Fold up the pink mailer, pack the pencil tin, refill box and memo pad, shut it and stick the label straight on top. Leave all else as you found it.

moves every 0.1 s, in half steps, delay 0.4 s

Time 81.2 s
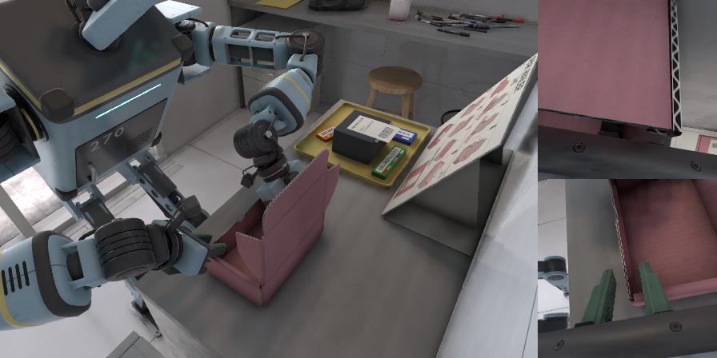C542 R472636358544570556579500439026e374604307 L518647378550579464562497578009e523589467

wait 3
L498498497499500493517
L492476493499500493519
L489434496e499460496
L491404507499500496504e501442507
R498500501 L501410540502500503500e508448542
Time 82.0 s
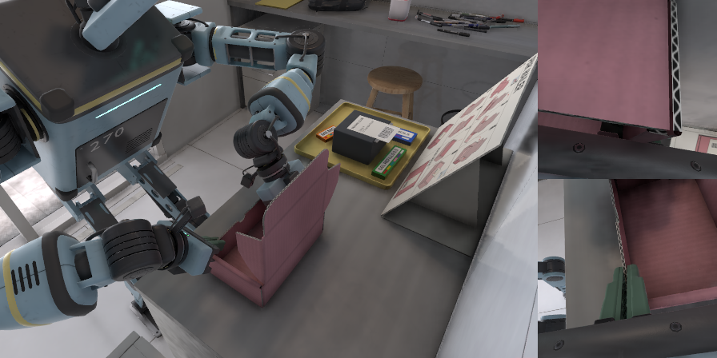C542 R473637358543570556580500440003e375604307 L518647378550579464562496578013e523589467

L512436574506500511505e512460577
L533460594509500515500
L548476594511500517504
L568490587512500519500
L581498578511500517505e495500585
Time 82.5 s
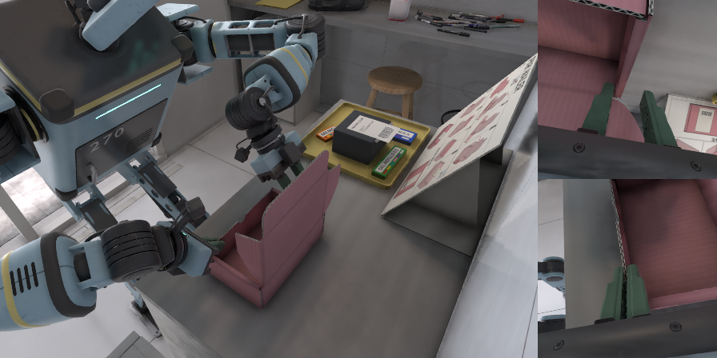C542 R473637358544570556579500439003e375604307 L517628386549580466562496578036e524578475

L587502572511498517500
L587502572511498517504
L587504572511500517500
L588502571509500515504
L588502571511500514500e494498528
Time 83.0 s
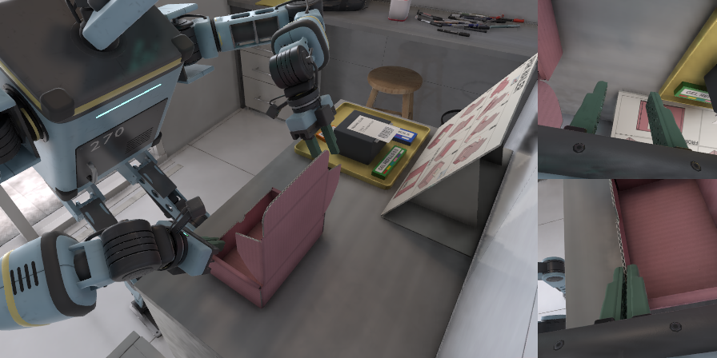C542 R473637358544570556579500439003e375604307 L536624409535590475562497578045e525577500

L587502569511500514505
L588502571512500516500
L588504571511500517504
L585504570509500515500
L585504570511500514504e507494469
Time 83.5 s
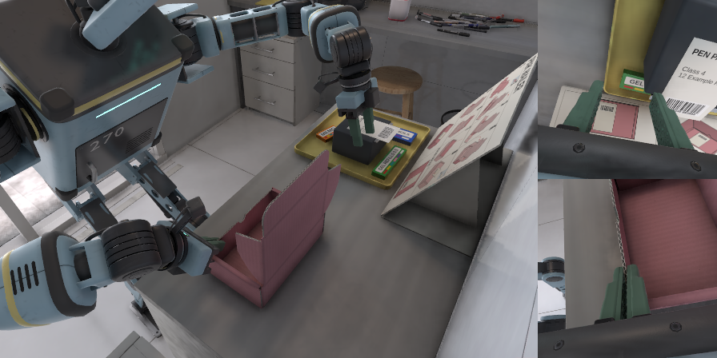C542 R473637358544570556579500439003e375604307 L560625427521597485563499578058e523579509

L579502563511500511500
L571502556510498510500
L561518549509498511500
L548552539506500508500
L534566527505500504500
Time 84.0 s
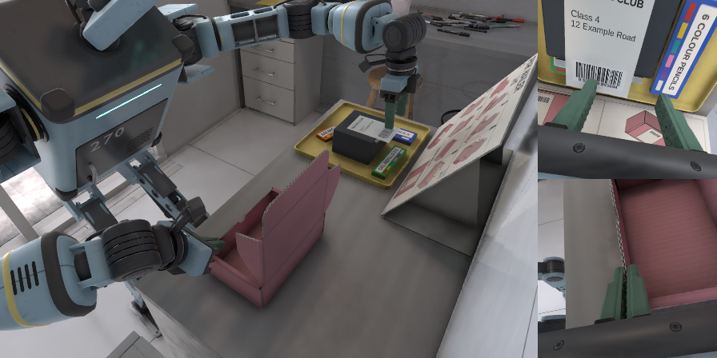C542 R473637358544570556579500439003e375604307 L583626446506600495562500578066e524578503

L515542513504500502503
L504510502
hold
hold
hold
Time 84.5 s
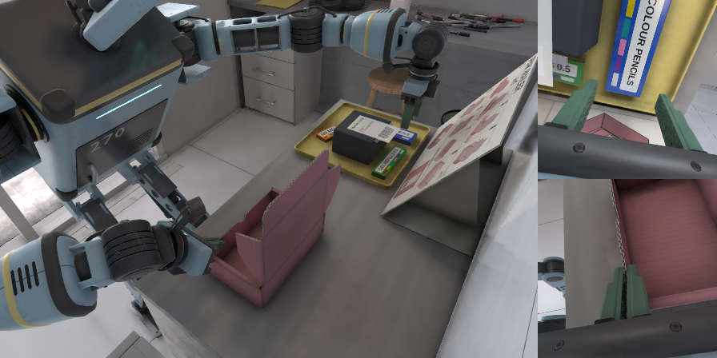C542 R473637358544570556579500439003e375604307 L594636455499600500562501578067e526583490

hold
L496532498
L493564498
L494566499
L499546498
L499524498
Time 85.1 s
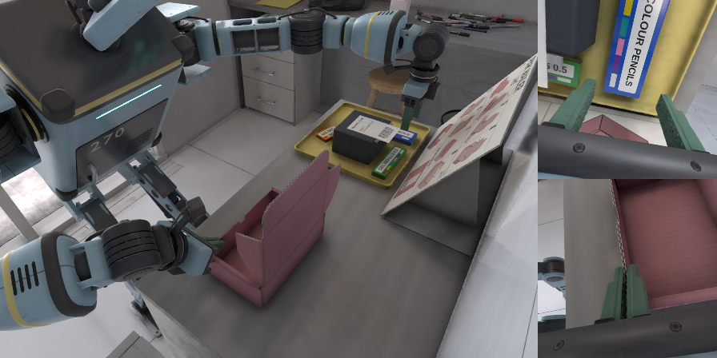C542 R473637358544570556579500439003e375604307 L594636455499600500562501578069e526584491

hold
L500502500500502500500
L500502500500502500495
hold
L500502500500500500495
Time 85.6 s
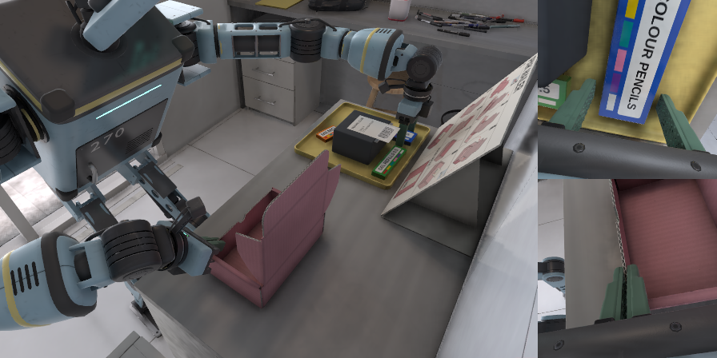C542 R473637358544570556579500439003e375604307 L593649454499600500562501578069e526589491

hold
L500500500500500500495
hold
L499500498498500501495
hold
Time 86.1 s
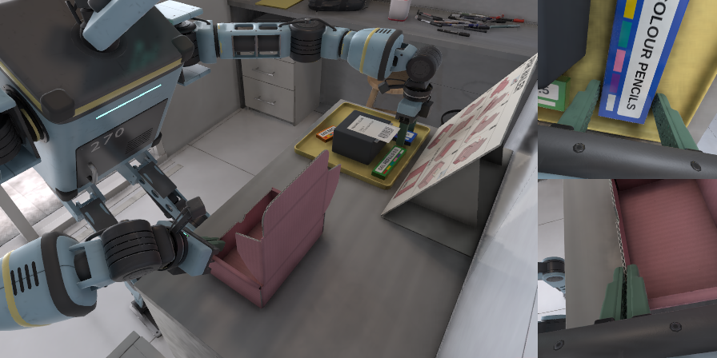C542 R473637358544570556579500439003e375604307 L593649454499600501563500578060e526589492

L500502500500500500495
hold
L500502500500500500495
L500500500500500500504
hold
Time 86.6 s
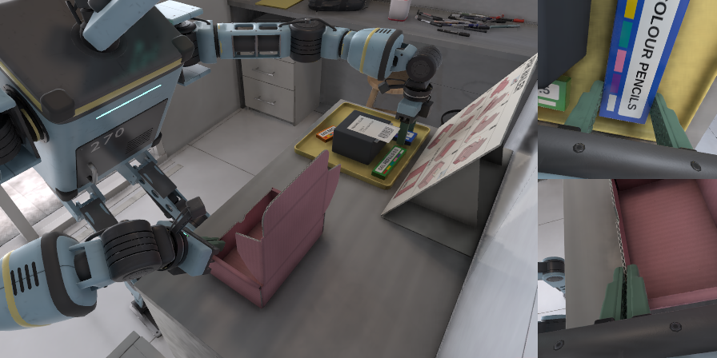C542 R473637358543570556579500439003e375604307 L593649454499600500563501578052e526589492

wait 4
L498500501
Le500492503
hold
hold
L502472499
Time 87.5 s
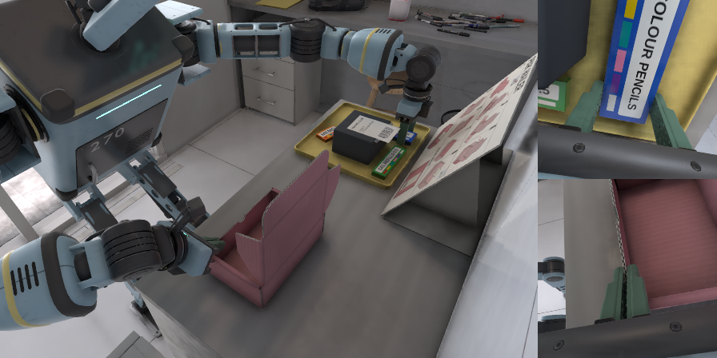C542 R473637358543570556579500439003e375604307 L593649454499600500563500578051e526589492

L502444499
L500422500
L500414500
L500410500
L499416498
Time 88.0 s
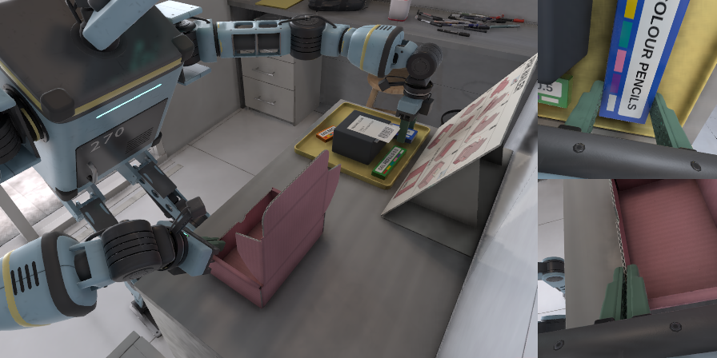C542 R473637358544570556579500439003e375604307 L593643454499600500563500578051e526586492

L500448500
hold
L500500500
hold
hold
